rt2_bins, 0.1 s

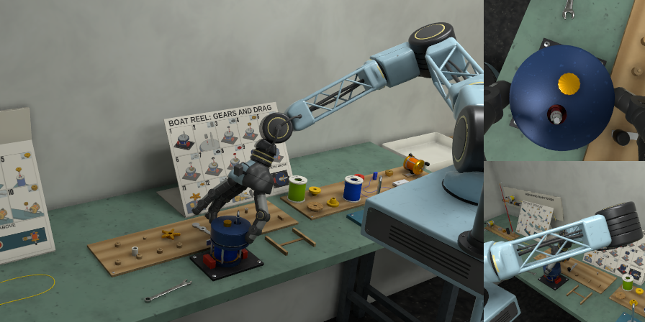R 621 164 102, -5 52 -85, 98 18 5, 99, tips 0 -64 176, 30 99 175, 0 59 178, -30 95 176. Base. Camera -475 1153 926, 68 -62 -40, -65 -75 7

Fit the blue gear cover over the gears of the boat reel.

0 128 128 127 128 128 128 112 128 121 128 128 128 128 128 138 129 128 128 128 128 128 128
